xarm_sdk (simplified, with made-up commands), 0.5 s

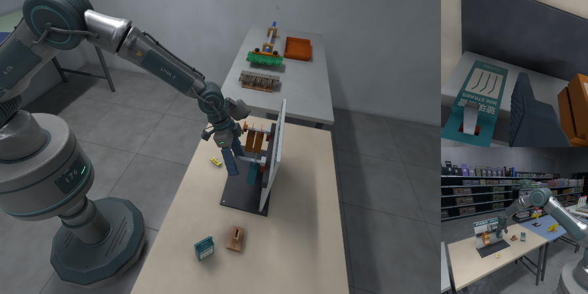R 783 112 164, 44 -3 -90, 7 100 0, 76. Base. Camera 784 -407 761, -9 67 -73, 98 17 4
arm.set_servo_cartesian([783.3, 112.5, 163.8, -179.8, 26.1, 176.3])
arm.set_gripper_position(713)
base.move(0.0, 0.0, 0.0)

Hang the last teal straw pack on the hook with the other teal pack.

arm.set_servo_cartesian([722.1, 35.2, 160.9, -179.8, 26.5, 162.9])
base.move(0.0, 0.1, 0.0)
